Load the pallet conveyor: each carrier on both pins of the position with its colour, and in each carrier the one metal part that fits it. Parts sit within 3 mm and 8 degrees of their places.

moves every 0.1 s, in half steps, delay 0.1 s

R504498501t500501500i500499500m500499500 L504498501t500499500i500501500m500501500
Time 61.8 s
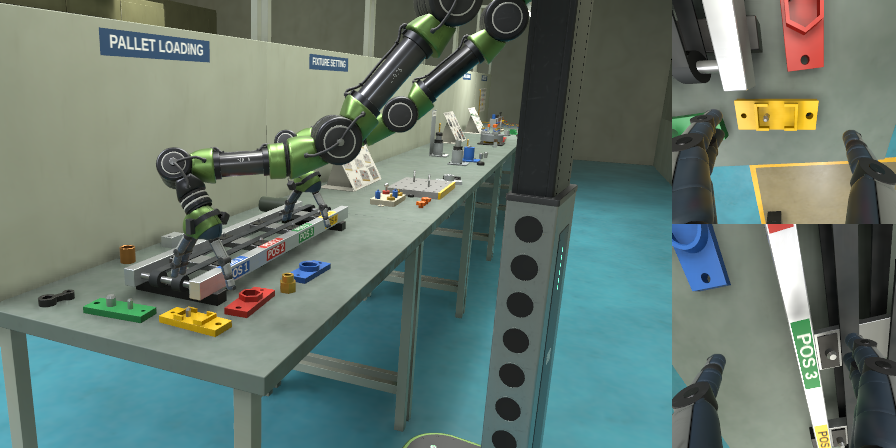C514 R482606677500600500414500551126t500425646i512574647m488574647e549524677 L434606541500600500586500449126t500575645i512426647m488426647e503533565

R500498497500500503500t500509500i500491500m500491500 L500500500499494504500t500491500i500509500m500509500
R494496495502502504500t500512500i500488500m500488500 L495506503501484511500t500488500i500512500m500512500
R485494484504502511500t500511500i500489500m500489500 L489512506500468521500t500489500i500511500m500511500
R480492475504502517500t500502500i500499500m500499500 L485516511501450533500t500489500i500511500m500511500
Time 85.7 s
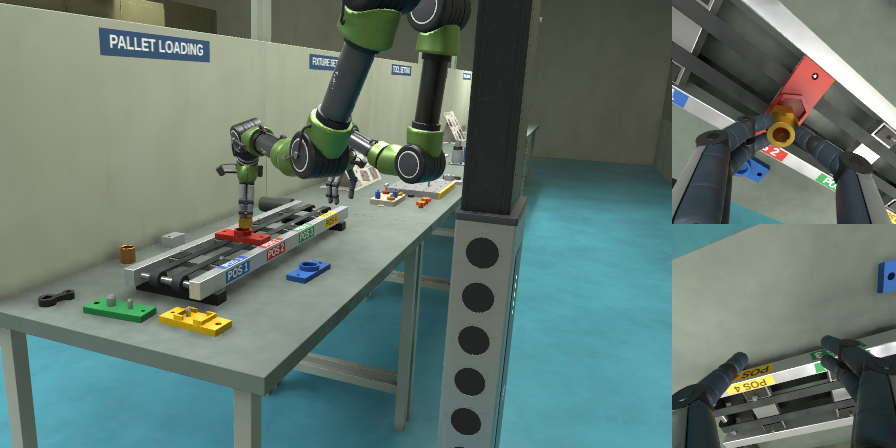C514 R509591698500600500443500418080t500451645i512548647m488548647e558552622 L440594646495600503486496599021t500518645i512481646m488480647e494540554

hold
hold
hold
hold
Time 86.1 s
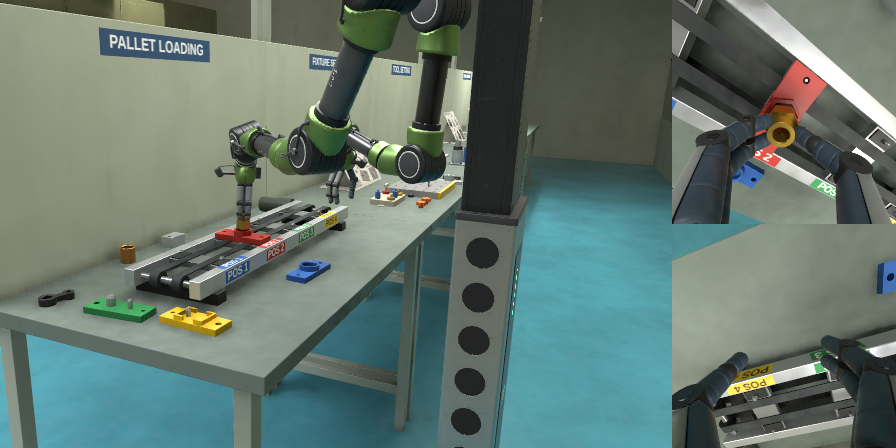C514 R509591698500600500443500418080t500451645i512548647m488548647e558552621 L439595648494600504486495599021t500518645i512481646m488480647e493538556

hold
L500502500502498501500
L500504500504498501500
L501506498
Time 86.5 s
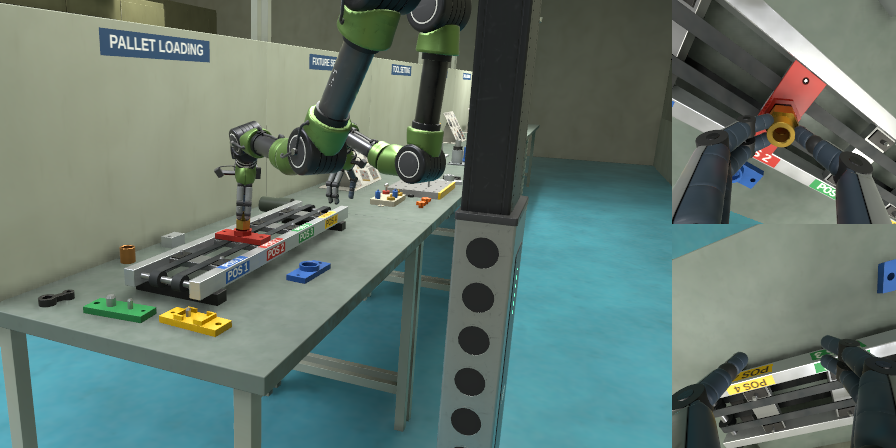C514 R509591698500600500443500418080t500451645i512548647m488548647e558552622 L438596648494600505486495599021t500518645i512481646m488480647e493538556

L501504496
L502502494
L502502494
L504502495
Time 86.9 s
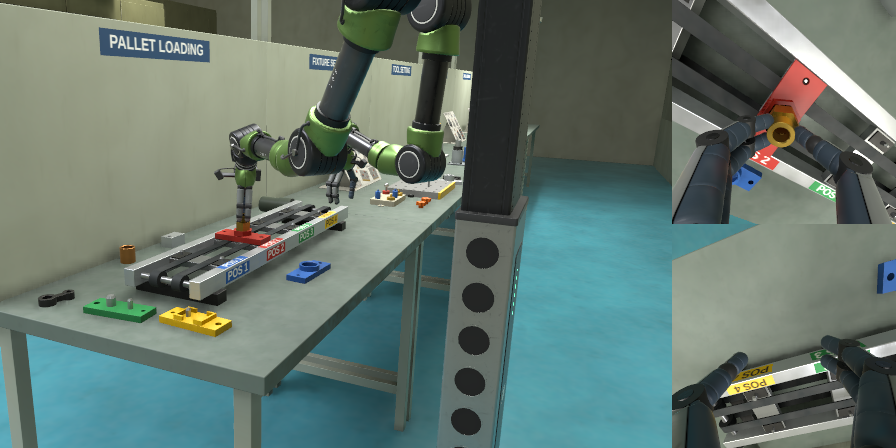C514 R509591698500600500443500418080t500451645i512548647m488548647e558552622 L438597648494600506486493599021t500518645i512481646m488480647e493539555

L503502497
L501506498495500496500
L499510502491500495500
L496508505488500492500
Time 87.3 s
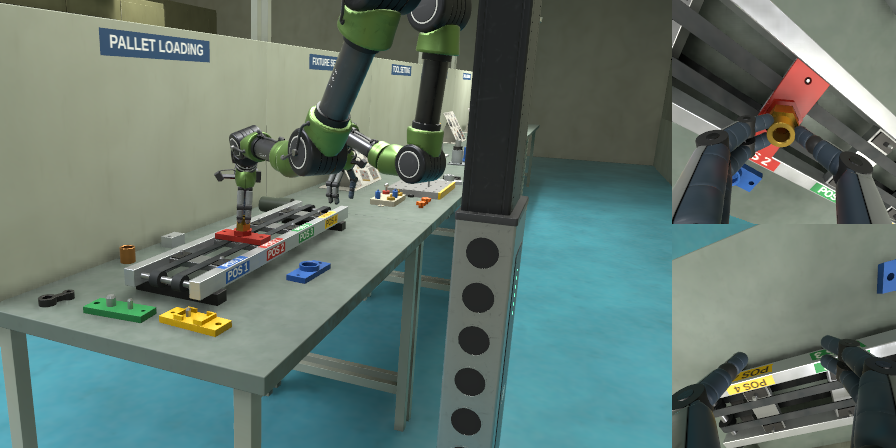C514 R509591698500600500443500418080t500451645i512548647m488548647e558552622 L439598648495600505485494599021t500518645i512481646m488480647e493539555

L496508505488500492500
L497508503491500492500
L497506500
L500504497497500497500
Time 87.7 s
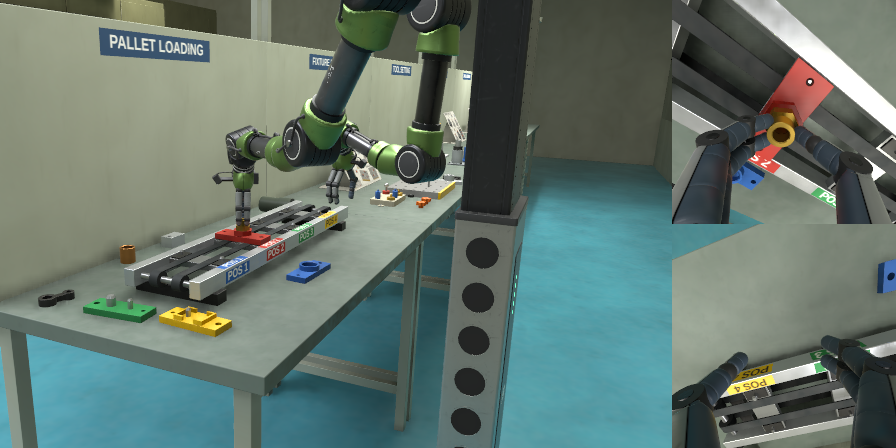C514 R509591698500600500443500418080t500451645i512548647m488548647e558552622 L438600649499600498485502599021t500518645i512480646m488480646e490535560

hold
hold
hold
Lt500489496i500511496m500511496
L503500497t500496499i500504499m500504499
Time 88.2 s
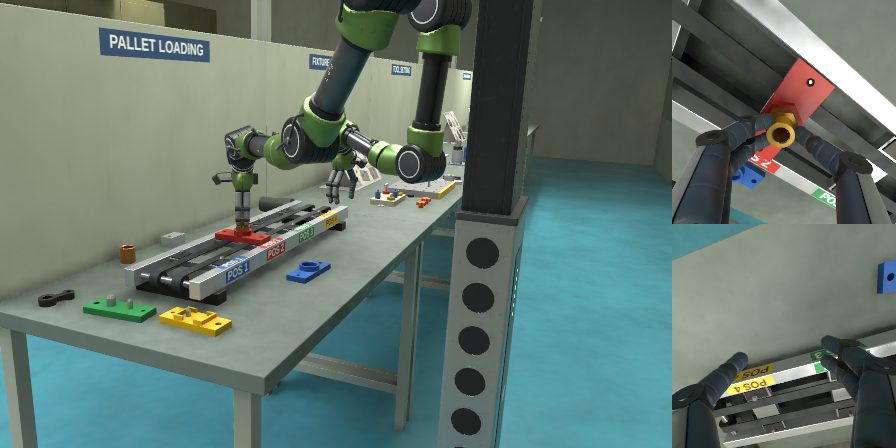C514 R509591698500600500443500418080t500451645i512548647m488548647e558552622 L438600649500600497485503599021t500518645i512480646m488480646e489534562

L503496497t500501500i500499500m500499500
L503490497t500502500i500498500m500498500
L503482497t500503500i500497500m500497500
L503472497t500504500i500496500m500496500
L510464495500512500500t500513500i500488500m500489500
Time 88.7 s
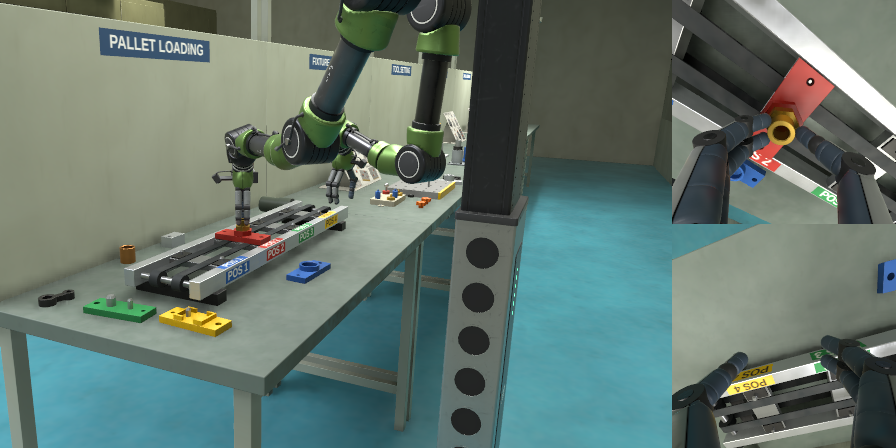C514 R509591698500600500443500418080t500451645i512548647m488548647e558552622 L438599649500600497485503599027t500521645i512477647m488477647e489534561

L521462491500526500500t500520500i500481500m500481500
L539458486498548499500t500525500i500477500m500476500
L554462481498566499500m500482500
L568474474497578497500
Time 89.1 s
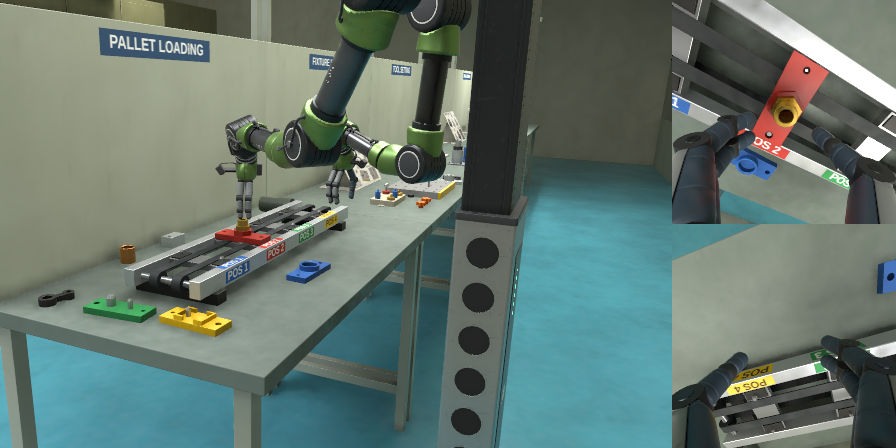C514 R509591698500600500443500418080t500451645i512548647m488548647e558552622 L442593648499600497502503600069t500543646i512458647m488457647e490535560

L576492470497582497500
L581510467498584496500
L583522466500584497500
L583530466500584497500
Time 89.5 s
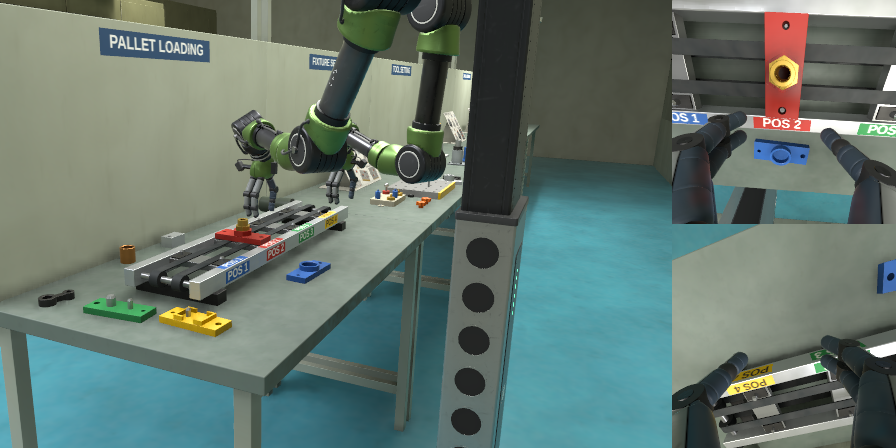C514 R509591698500600500443500418080t500451645i512548647m488548647e558552622 L454592643498600496547504588081t500550645i512452647m488451647e493538557

L581532467500584497500
L580536466497584497500
L577540466498584496500
L574544466498584496500
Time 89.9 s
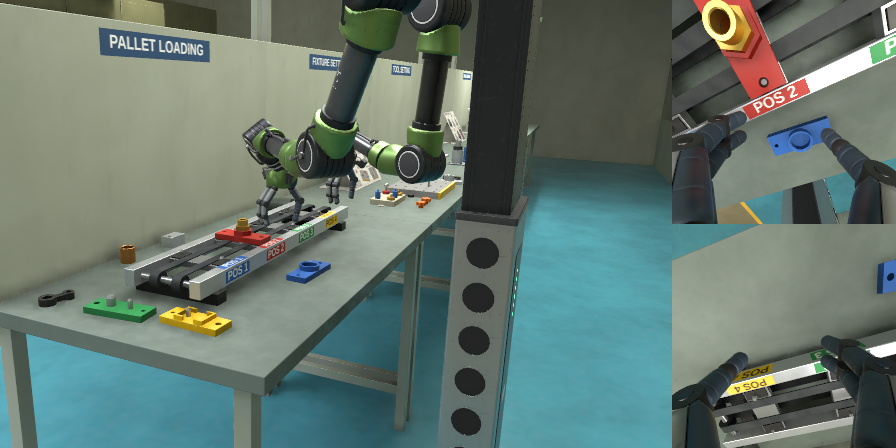C514 R509591698500600500443500418080t500451645i512548647m488548647e558552622 L466596639497600497580504560081t500550645i512452647m488451647e497540555

L570548468500584497500
L564550468500584497500
L559556469501584496500
L552562471501584496500
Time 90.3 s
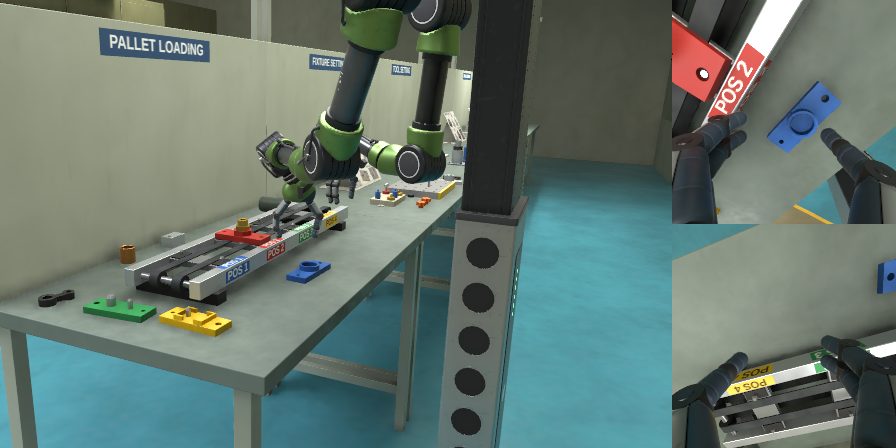C514 R509591698500600500443500418080t500451645i512548647m488548647e558552622 L477604634497600498599503515081t500550645i512452647m488451647e500541555

L545566473501580496500
L535558475501568496500
L524546481501554496500
L516526487
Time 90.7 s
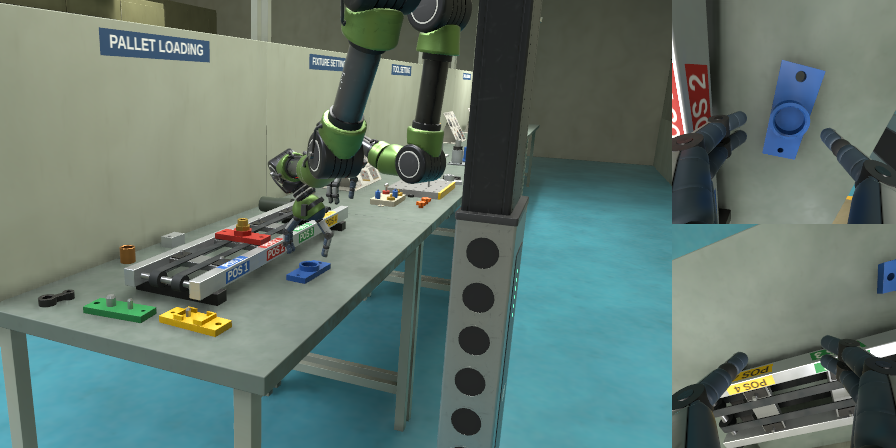C514 R509591698500600500443500418080t500451645i512548647m488548647e558552622 L486616629499600500594501466081t500550645i512452647m488451647e502540557

L508512494501516498500
hold
hold
hold
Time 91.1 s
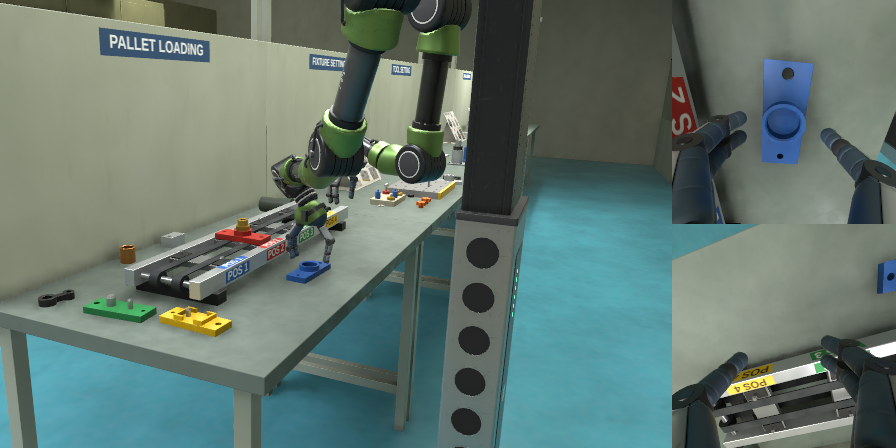C514 R509591698500600500443500418080t500451645i512548647m488548647e558552622 L487619628500600500590500456081t500550645i512452647m488451647e502540558

L500514497t500495500i500504500m500503500
L500530497m500504500
L500542497t500494500i500504500
L500542497t500495500i500505500m500504500
L501536496t500495500i500505500m500504500
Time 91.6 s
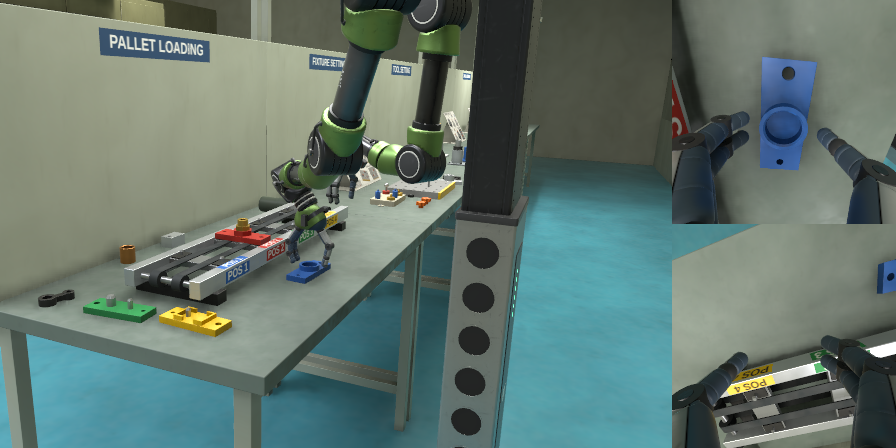C514 R509591698500600500443500418080t500451645i512548647m488548647e558552622 L487623628500600500590500456074t500545645i512455647m488454647e502539560

L501528496t500495500i500505500m500505500
L501516496t500495500i500505500m500505500
Lt500495500i500505500m500505500
Lt500495500i500505500m500505500
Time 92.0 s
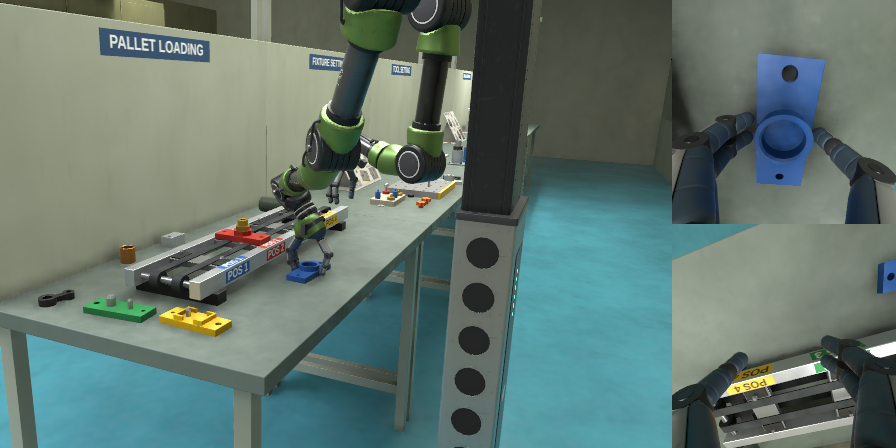C514 R509591698500600500443500418080t500451645i512548647m488548647e558552622 L487628628500600500590500456064t500540645i512460647m488458647e501537562

Lt500495500i500505500m500505500
Lt500501500i500505500m500505500
Lt500501500i500501500m500505500
Lm500501500
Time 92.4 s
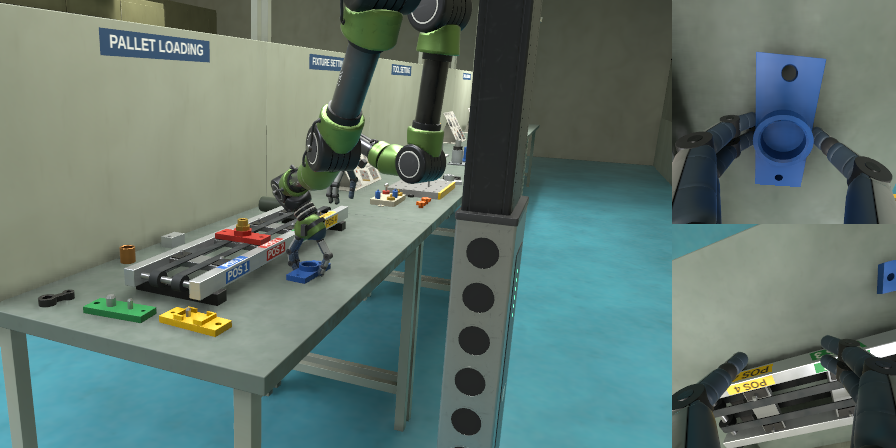C514 R509591698500600500443500418080t500451645i512548647m488548647e558552622 L487628628500600500590500456057t500537645i512464647m488464647e501537562

Lt500492499i500504499m500504499
Lt500485497i500510498m500509498
Lt500480495i500514497m500513497
Lt500482496m500513498
Lt500482496i500515497m500514497
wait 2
L501492498
L500482497499500502500
L496468499503504505500
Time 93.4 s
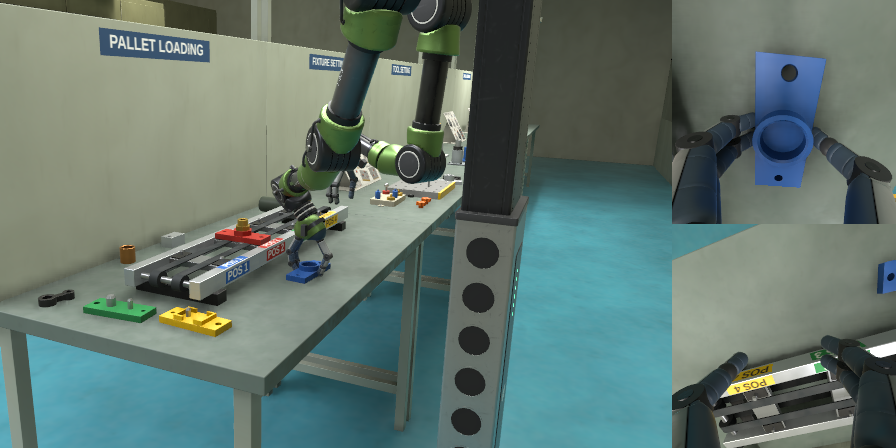C514 R509591698500600500443500418080t500451645i512548647m488548647e558552622 L487629628500600500590500456053t500534645i512465646m488465646e501538562

L490452499508512512500
L477430502519526524500
L463410500527538536500
L440404496533550544500
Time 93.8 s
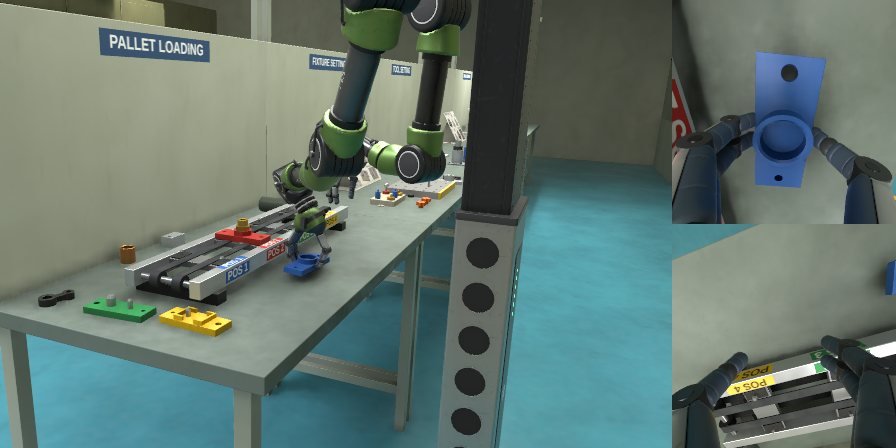C514 R509591698500600500443500418080t500451645i512548647m488548647e558552622 L485622628494600504587507451053t500534645i512465646m488465646e503541557

L418408490533556544500
L390422484528564538500
L370436480519568530500
L352456472504572520500
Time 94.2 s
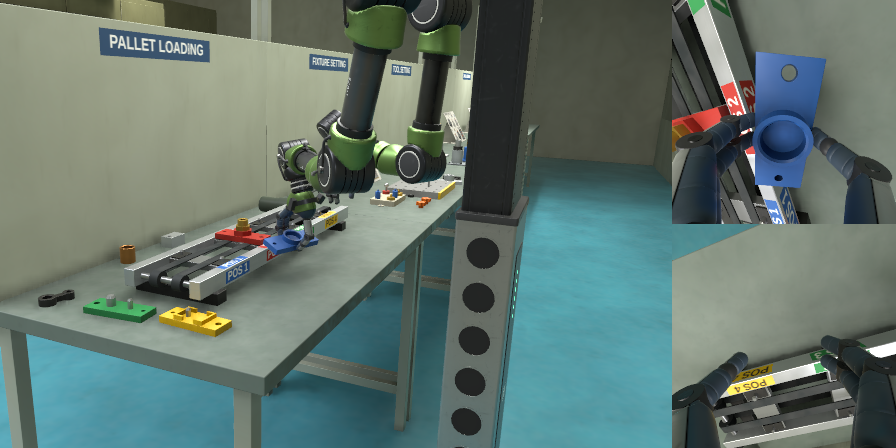C514 R509591698500600500443500418080t500451645i512548647m488548647e558552622 L472607628476593528563537432053t500534645i512465646m488465646e508547545

L346472464491572511500
L351488458476572503500
L363498450464570498500
L381502442456568493500
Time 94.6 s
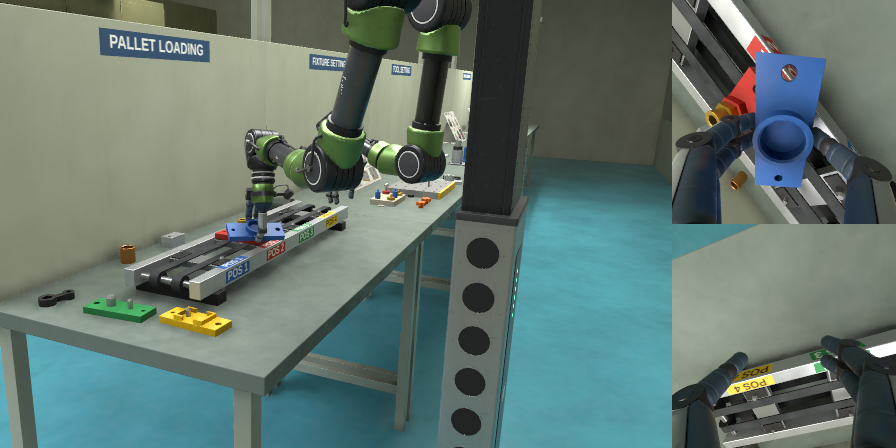C514 R509591698500600500443500418080t500451645i512548647m488548647e558552622 L447601624483592536527540412053t500534645i512465646m488465646e500545546

L393500434451566492500
L405502423453566493500
L416506417459566496500
L435516422470558498500
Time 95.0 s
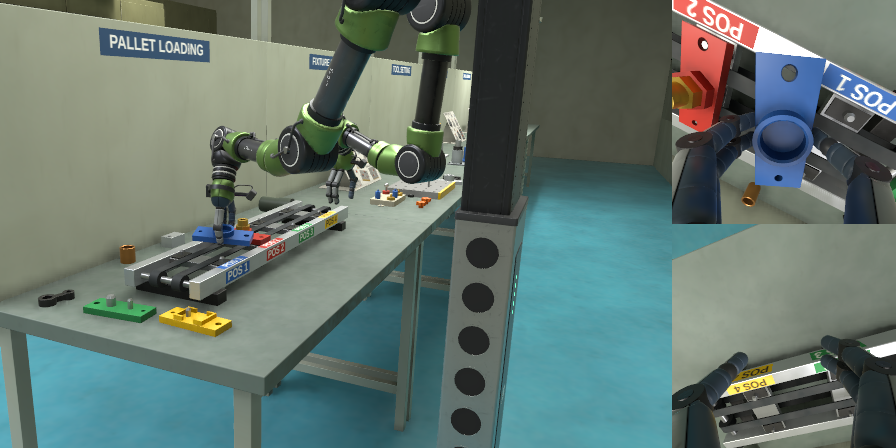C514 R509591698500600500443500418080t500451645i512548647m488548647e558552622 L428602613497599516490515402053t500534645i512465646m488465646e487537555

L453520438480544499500
L476518463489526501500
hold
hold
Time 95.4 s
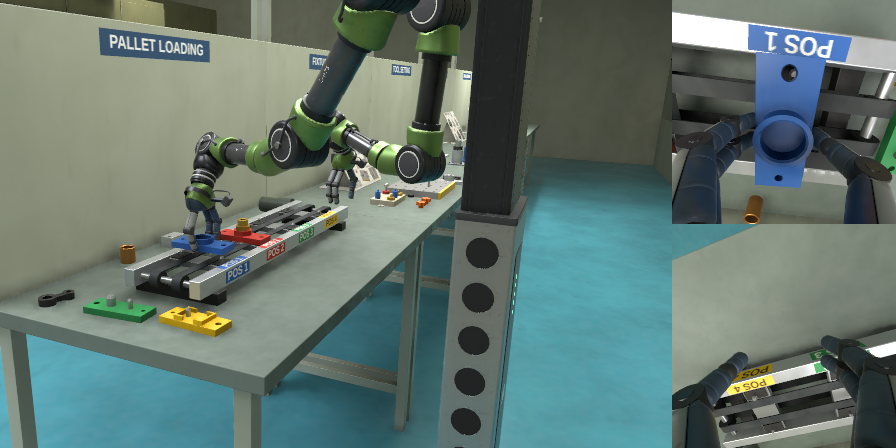C514 R509591698500600500443500418080t500451645i512548647m488548647e558552621 L419605602501600501463502407053t500534645i512465646m488465646e483535555

L501498498
hold
hold
L500500497
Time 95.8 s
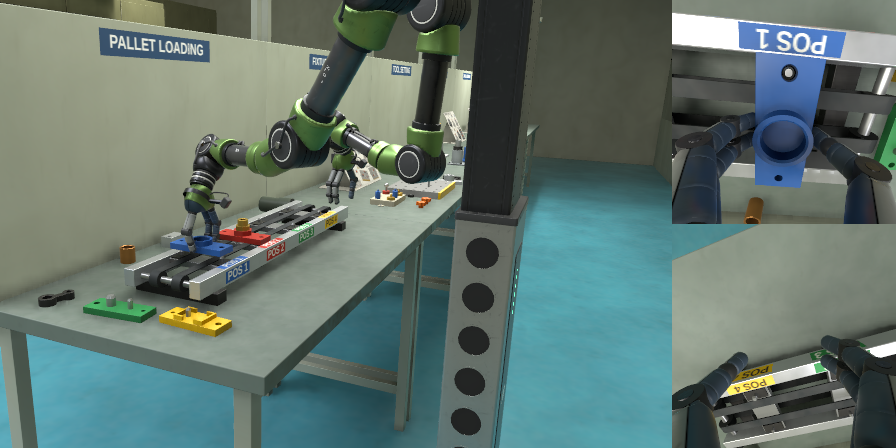C514 R509591698500600500443500418080t500451645i512548647m488548647e558552622 L419606602501600500462501408053t500534645i512465646m488465646e483535555

L503504497
L503508497500498500500
L503510497
L501510498
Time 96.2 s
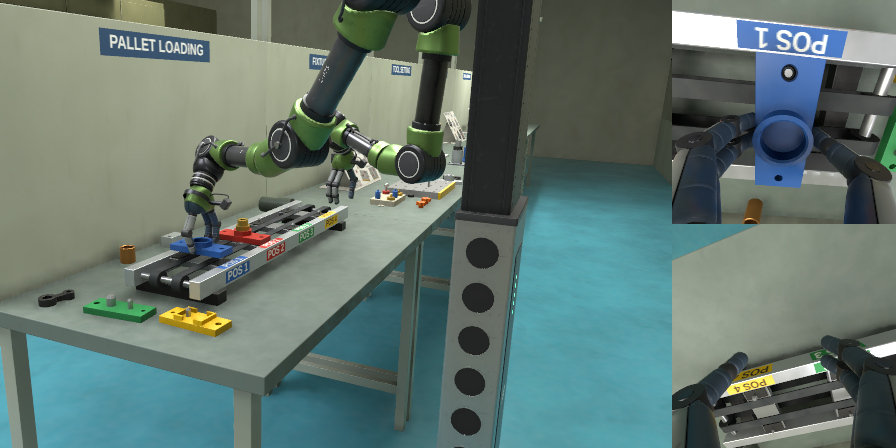C514 R509591698500600500443500418080t500451645i512548647m488548647e558552622 L419607602501600500462501407053t500534645i512465646m488465646e483535555

L501510498
L501510498
L501510498
L501510498
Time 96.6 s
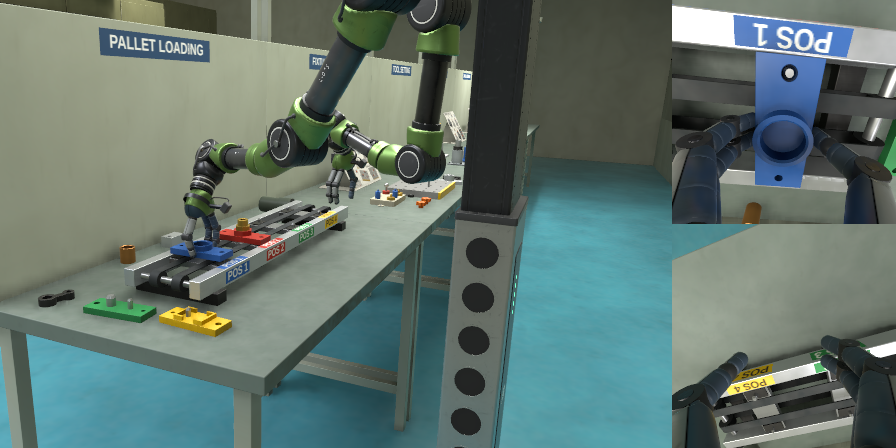C514 R509591698500600500443500418080t500451645i512548647m488548647e558552622 L419609602501600500463500407053t500534645i512465646m488465646e483534556

L503512497
L503510497
hold
hold
